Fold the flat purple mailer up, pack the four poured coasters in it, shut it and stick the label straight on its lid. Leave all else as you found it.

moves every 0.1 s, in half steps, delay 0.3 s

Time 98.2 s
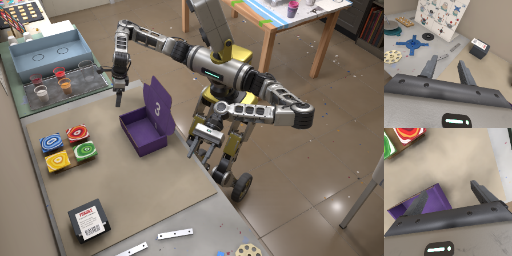C546 R413762548476597493473500596104e420715623 L506739437454541421414500551050e602710467

B501500517
B501500517
B502500517
B502501517
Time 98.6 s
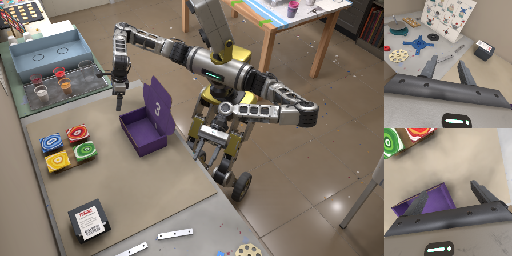C546 R414762541477597492468500595104e417715616 L512739435458541419412500547050e607710469

B502501517
B502500517
L500500500 B502499516
B502500516
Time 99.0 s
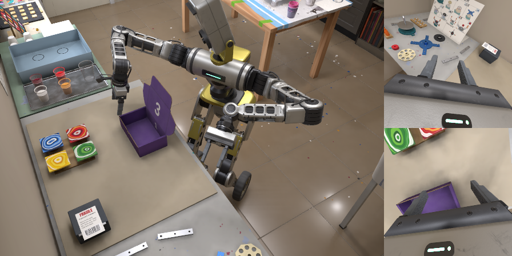C546 R415762534477597491464500593104e415715609 L518739434461541417409500542050e612710472

B502500515
B502500514
B501500513
B501500512
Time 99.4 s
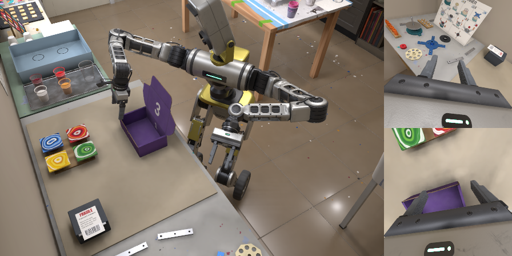C546 R417762526478597490459500591104e413715602 L526739432466541415407500537050e617710475

B501500511
B501500509
B501500508
B501500506
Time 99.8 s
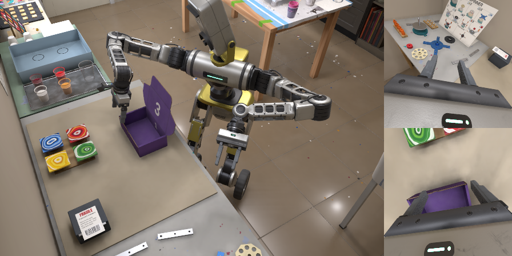C546 R419762521478597489455500589104e412715596 L532739431470541414406500533050e621710478

B501500505
B500500503
hold
B500500501
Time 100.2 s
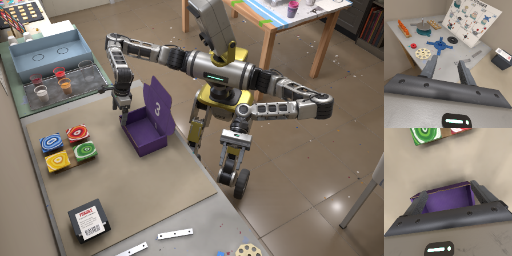C546 R420762517478597488453500588104e411715592 L536739430472541413405500531050e623710480

B501500502
B501500503
B500500504
B500500505
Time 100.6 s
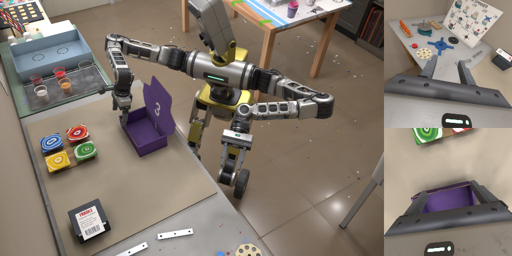C546 R421762516479597488452500588104e411715592 L537739430473541413405500530050e623710480

B501500506
B501500507
B501500508
B501500508
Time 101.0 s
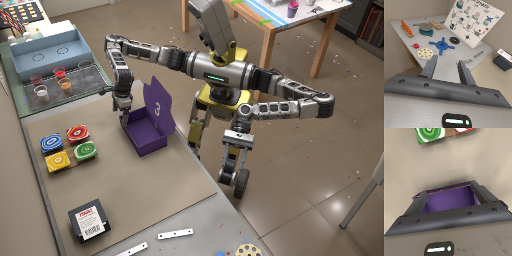C546 R421762515479597488451500587104e411715590 L538739430473541413404500529050e625710481

B501500508
B501500508
B501500508
B501500507
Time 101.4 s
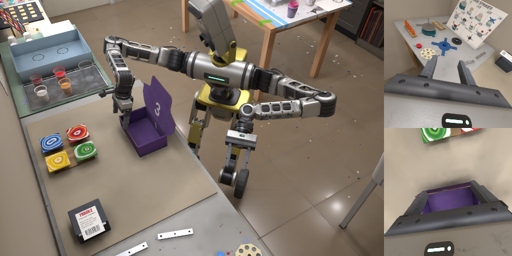C546 R423762512479597487449500586104e410715586 L541739429476541412404500527050e626710483

B500500506
B500500505
B500500504
B501500503
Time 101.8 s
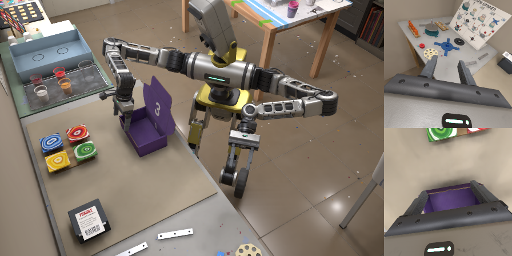C546 R424762509479597487447500585104e410715583 L544739429477541412403500525050e629710484

hold
hold
hold
R457504506500502502500
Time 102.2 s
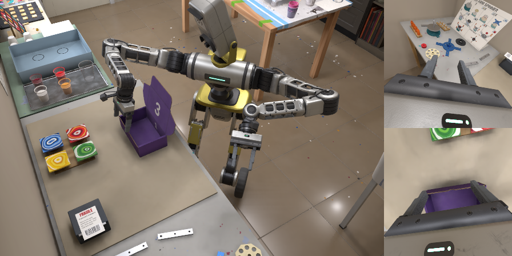C546 R425762507479597487446500584104e410715581 L547739429479541411403500523050e630710485

R413508511497502505500
R396512513497504505500
R398510511496504507500
R400510512496502507500
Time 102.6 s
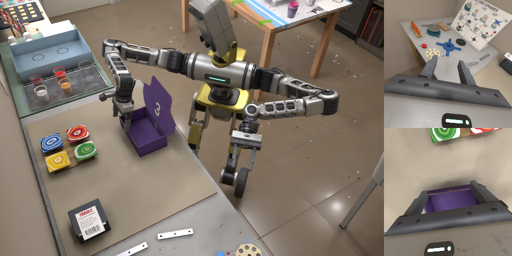C546 R421762507479597486446500584104e409716582 L547740429479541411403500523050e630710485

R398510511496502507500
R398510511496504507500
R400510512496504507500
R400510512496504507500
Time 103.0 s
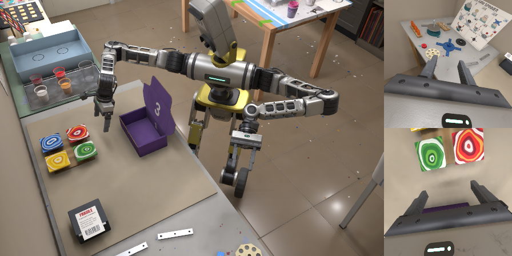C546 R398765510474595484448500585104e409724590 L547739429479541411403500523050e630710485

R406508511496504507500
R443504506
R482500499
hold
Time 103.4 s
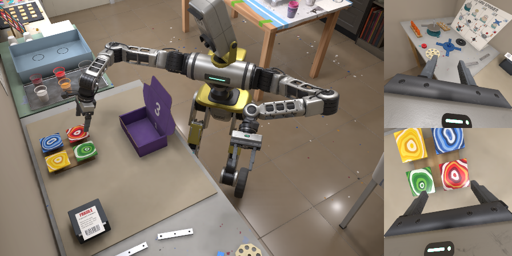C546 R379767512470594483450500587104e409726592 L547739429479541411403500523050e630710485

hold
hold
hold
hold
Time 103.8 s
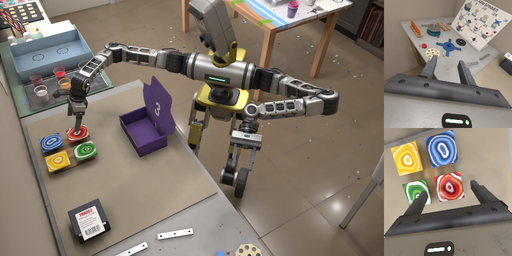C546 R368768513468593482451500587104e409726591 L547739429479541411403500523050e630710485

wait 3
R502520499507500487500
R504542499515500475500
R504562501515500475500
R503570503509500482500
R501558502504500491500
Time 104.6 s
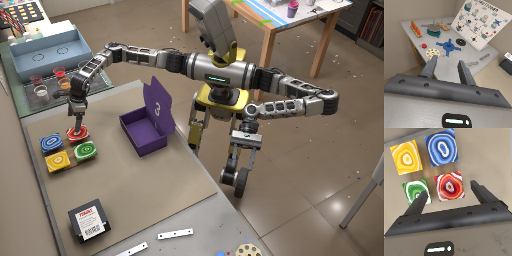C546 R369768513469593482451500587104e409725589 L547739429479541411403500523050e630710485

R500536500
R500518500
hold
R500500500
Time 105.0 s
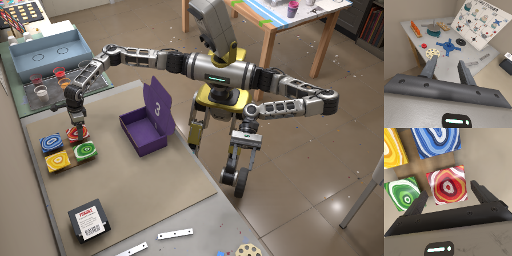C546 R369782513485598491451500587104e408725583 L547739429479541411403500523050e630710485

R500498500500500500476
hold
hold
hold
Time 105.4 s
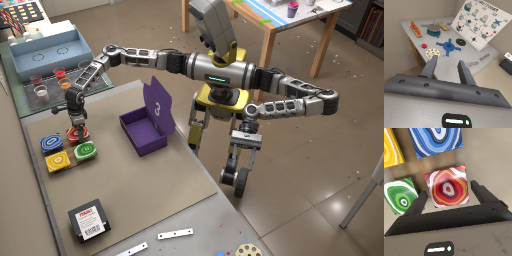C546 R369785513485598492451500587104e408725583 L547739429479541411403500523050e630710485

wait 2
R500488500
R500470500
R504438507
R515412514
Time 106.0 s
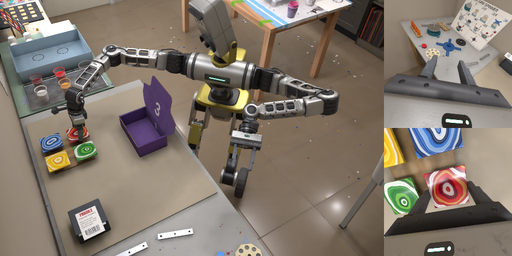C546 R369785513485598492451500587089e408725583 L547739429479541411403500523050e630710485

R546418516
R578444512
R597472508
R606490504
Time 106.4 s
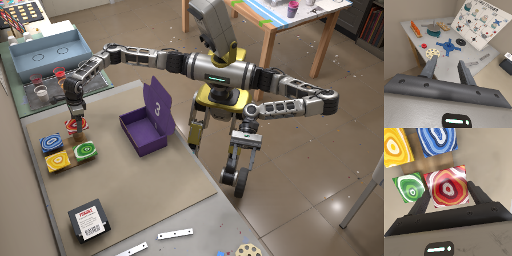C546 R372770515485598491451500587089e409724585 L547739429479541411403500523050e630710485

R611498503500498498500
R613500504
R613500504
R611502503
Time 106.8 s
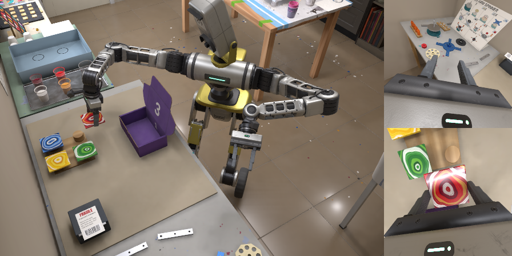C546 R394764517484598491451500587089e409726591 L547739429479541411403500523050e630710485

R611502503
R613502504e498476475
R611510503e499468465
R602524503500498498500e500470459
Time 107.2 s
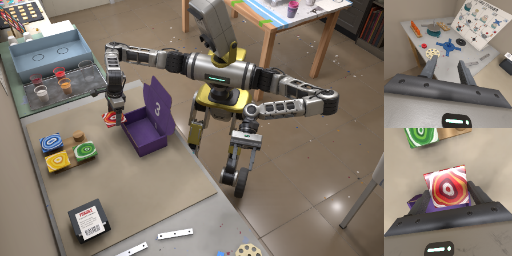C546 R415764518484598491450500587089e409726592 L547739429479541411403500523050e630710485

R574558502
R543588501
R520606501
R508604500
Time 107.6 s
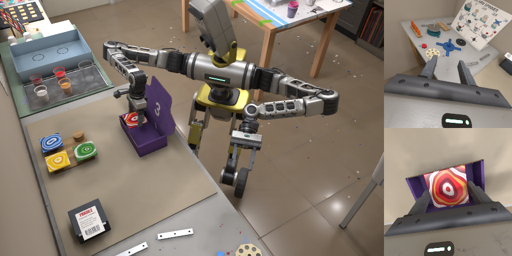C546 R438767519484598491450500587089e409720585 L547739429479541411403500523050e630710485

R502574500
R500540500
R500518500
R500510500
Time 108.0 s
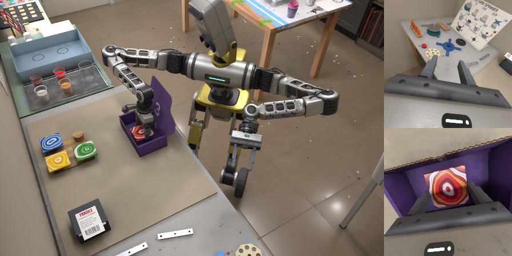C546 R444790519485599492450500587089e408724580 L546739429479541411403500523050e630710485

R500504500
hold
hold
R500500500500500500515 L509512504511510488494
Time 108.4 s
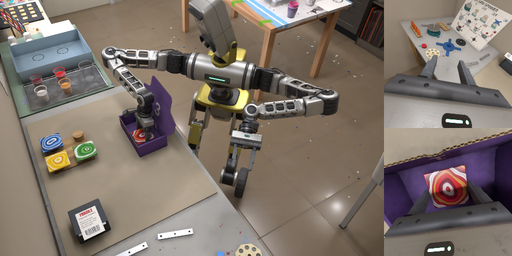C546 R444794519485599491450500586089e408725579 L547739429479541411403500523050e630710485

R500496500 L520526509521520474500
R502480500 L525532517526532470500
R500460500e503484505 L522532528530544471500
R500430500 L516524535528552478500
R496404499 L511516538524556488500
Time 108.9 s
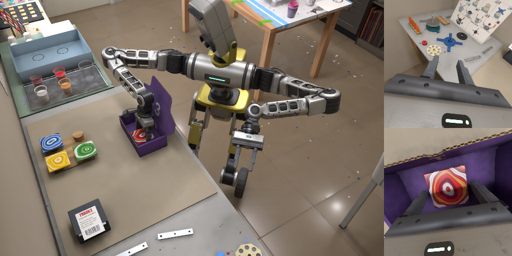C546 R444794519485598491450500586104e408725579 L549742430477550416405507531044e632710487

R478404490500500502500 L506508541517558496500
R456418477499500504500 L506504543512558501500
R431448462497502505500 L506504541507558506500
R411480453496502509500 L506506541504558509500
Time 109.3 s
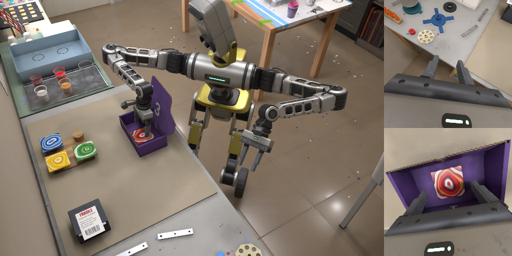C546 R444782519485598491450500586104e409721581 L552747436463568437422513561044e642714495

R402496448496502509500 L509512544501554513500
R402502446496502509500e501490490 L513516547500552516500
R402502446495500511500e501490482 L517522548499552520500
R400502446495500511500e500496475 L518524550498550524500
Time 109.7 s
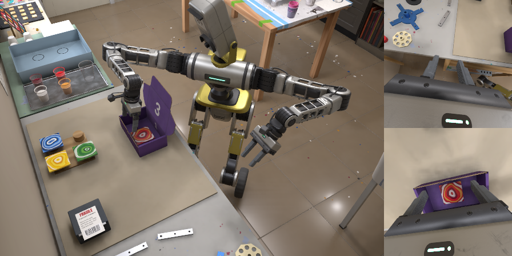C546 R429767511481598489450500587104e409720582 L554749446437571468459505591044e649721502

R400504446494502509500e501494471 L520524552497548528500
R400502446493502511500e503492466 L523526555495546534500
R402502446495500511500e505490458 L527522556494540540500
R410504450496500509500 L530514553491534543500
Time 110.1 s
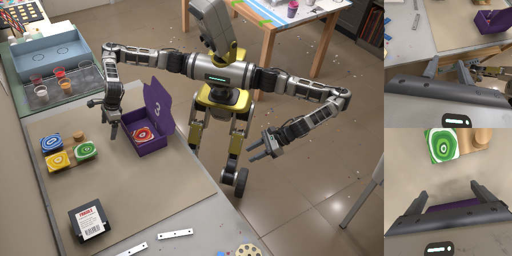C546 R408767499475596486451500587104e409719578 L558753456420560495496503600044e654727509

R442502469496500507500 L529506540490526541500
L524502529491516535500
L513500516495508521500
hold
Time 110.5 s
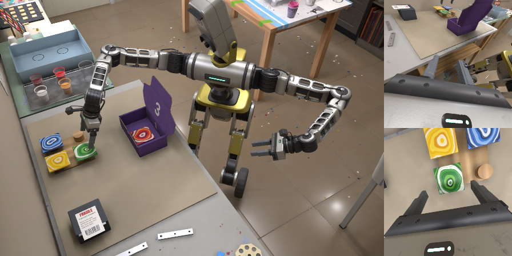C546 R386767488469593483452500588104e410717569 L564758468408535520525511596044e657731515

hold
L500500500
hold
hold
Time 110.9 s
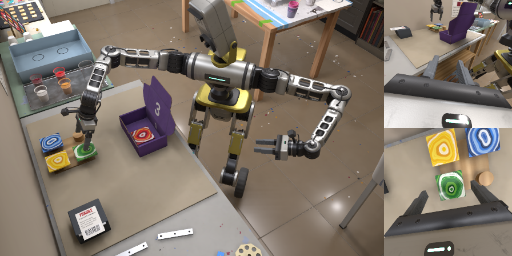C546 R384767486467593482452500588104e410717568 L567758472405520525529519594044e658732517

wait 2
R500520502508500485500
R500542502513500472500
R500562500513500474500
R500570502510500484500
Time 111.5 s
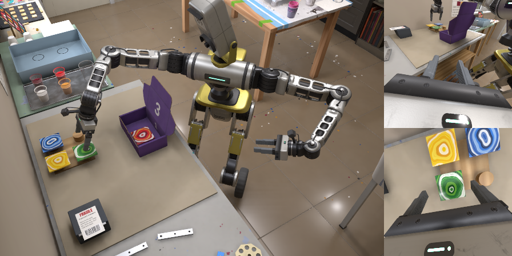C546 R384768487468593483452500588104e410717568 L567758472405520526529519594044e658732517

R500558502506500491500
R500538500
R500518500
R500504500
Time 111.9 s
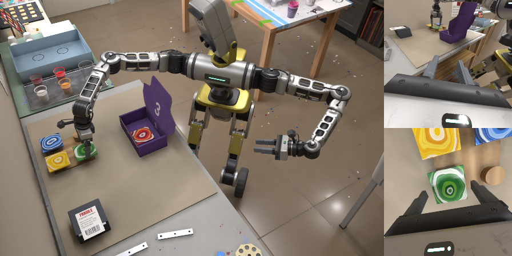C546 R384782487484598492452500588104e411720562 L567758472405520526529519594044e658732517

hold
R500498500500500500476
R500500500
hold
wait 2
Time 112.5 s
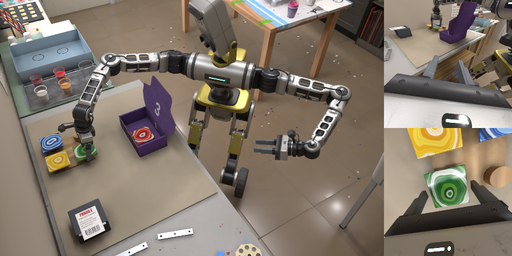C546 R384785487485599492452500588104e411721561 L567758472405520526529519594044e658732517

hold
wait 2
R500488500
R500472500
R502440507
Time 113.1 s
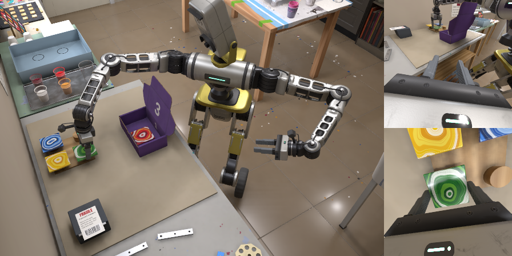C546 R384785487485599492452500588089e411721560 L567758472405520526529519594044e658732517

R510416517
R534420527e498472539
R557440537
R574466542500500500500
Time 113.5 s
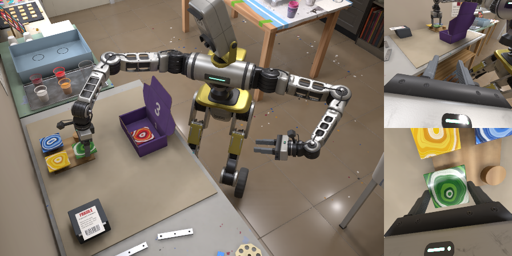C546 R384781487485599492452500588089e411720562 L567758472405520526529519594044e658732517

R584488542500498500500
R590498544
R590500546
R590500544
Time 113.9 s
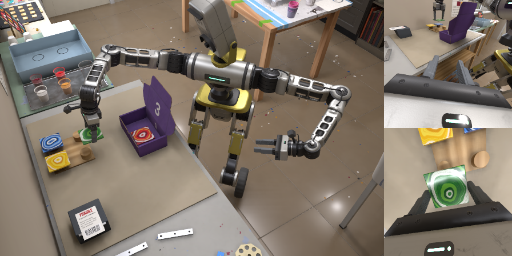C546 R393765494485598491452500588089e410716571 L567758472405520526529519594044e658732517

R590500544
R590500544500498498500
R590502544
R590510544
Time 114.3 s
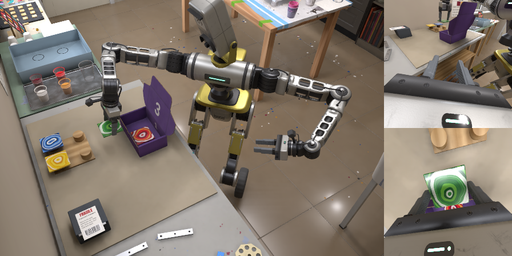C546 R412764504484598491451500587089e409719580 L567758472405520526529519594044e658732517

R583524540e500494500
R560554530e501498496
R535580517
R516596508
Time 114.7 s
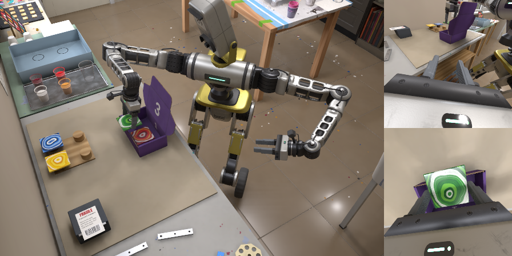C546 R435765514484598491450500587089e409720582 L567758472405520526529519594044e658732517

R506594501
R502566500
R500536500
R500518500
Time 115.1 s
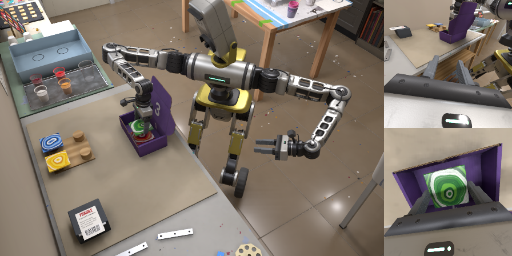C546 R443778519485598491450500587089e409722581 L567758472405520526529519594044e658732517

R500510500
R500504500
hold
hold
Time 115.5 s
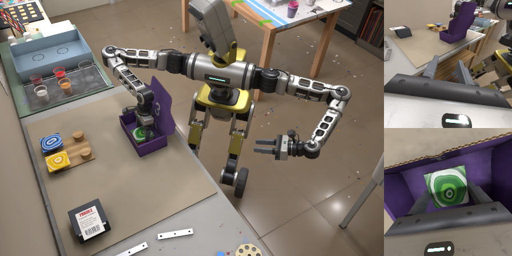C546 R444792519485598491450500587089e408724580 L567758472405520526529519594044e658732517

R500500500500500500515
hold
hold
hold
R500490500
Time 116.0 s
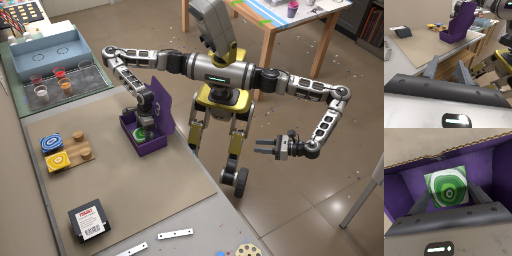C546 R444792519485599491450500587089e408724579 L567758472405520526529519594044e658732517

R500472500
R500446500
R500418500
R486408497500500502500
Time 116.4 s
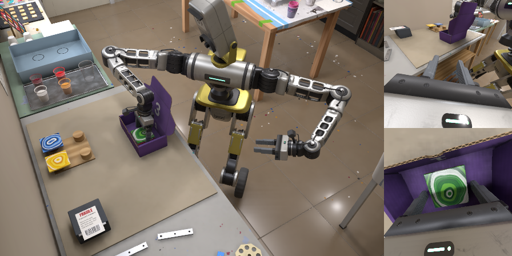C546 R444791519485599491450500587104e408724580 L567758472405520526529519594044e658732517

R461416492499500504500
R433440487499500506500
R411470484496500507500
R400492481496502509500
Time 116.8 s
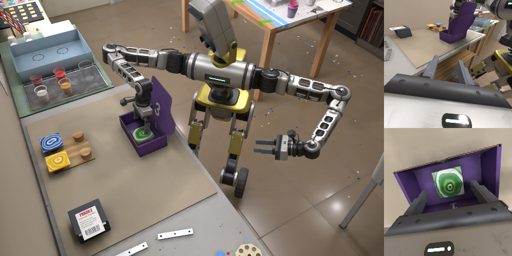C546 R443775518485598491450500587104e409722582 L567758472405520526529519594044e658732517

R398500480496502509500
R398502480496500509500
R396502480495500511500e503500511
R396502480493502511500
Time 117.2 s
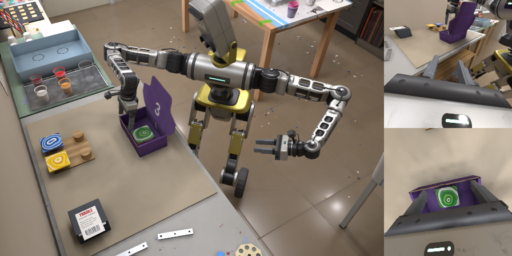C546 R425767515480597488450500587104e409724588 L567758472405520526529519594044e658732517

R396500478493502511500
R396502480496502509500
R396502480496500509500
R396502478493500511500
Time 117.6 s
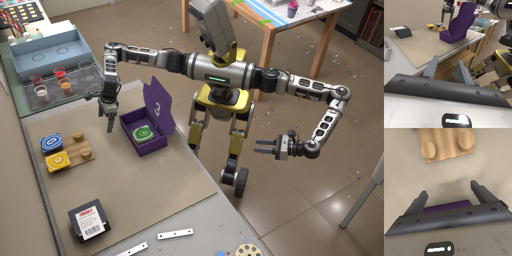C546 R402767511473595485451500587104e409725590 L567758472405520526529519594044e658732517

R396502478493502511500
R396500478495502511500
R396500478495500511500
R398502478495500511500
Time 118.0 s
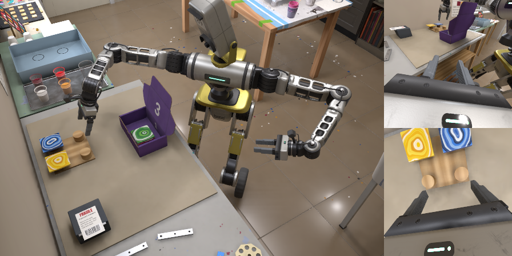C546 R379767506467593482452500587104e409724587 L567758472405520526529519594044e658732517

R396502478493500511500e503486449
R420500482496500509500e504488453
R463498491e502496476
R493500496e501496494
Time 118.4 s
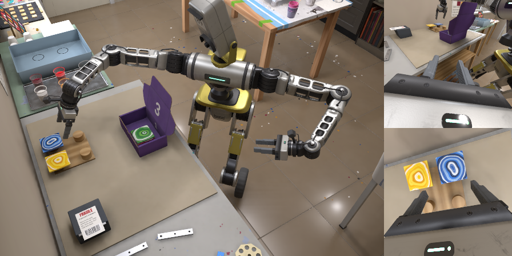C546 R356767502461590479452500588104e409722579 L567758472405520526529519594044e658732517

Re500500500
hold
hold
hold
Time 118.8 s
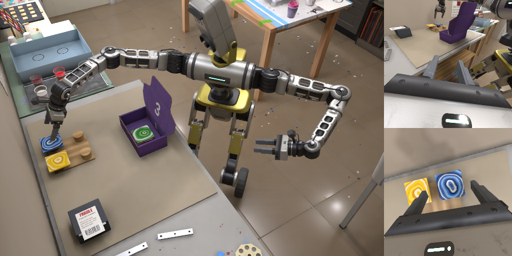C546 R346767500458588477452500588104e409720572 L567758472405520526529519594044e658732517

R491528496504500491500
R484554492509498482500
R487564493508496484500
R495560497504498493500
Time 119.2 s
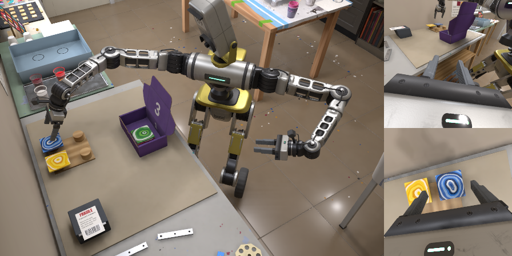C546 R346767500457588477452500588104e409720572 L567758472405520526529519594044e658732517

R498548500
R500536500500500500500
R500518500
hold
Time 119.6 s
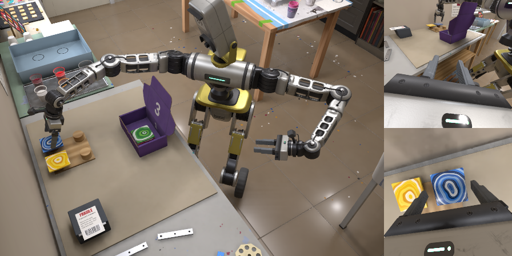C546 R343780499467593481451500587104e410724561 L567758472405520526529519594044e658732517

hold
R500500500500500500476
hold
hold
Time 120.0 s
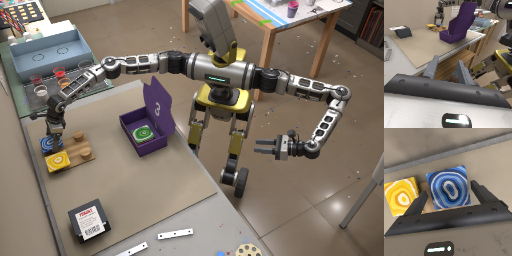C546 R343785498467593481451500587104e410726561 L567758472405520526529519594044e658732517

hold
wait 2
R500488500
R500470502
R504438507
